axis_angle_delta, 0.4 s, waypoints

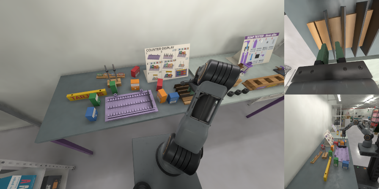R 474 -295 84, 0 1 -100, 100 7 0, 22. Base. Camera 14 157 709, 61 -8 -79, -13 -99 0

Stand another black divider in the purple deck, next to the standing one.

position: 0.0 0.1 -2.2; rotation: -0.78 -0.30 -0.55 0.2
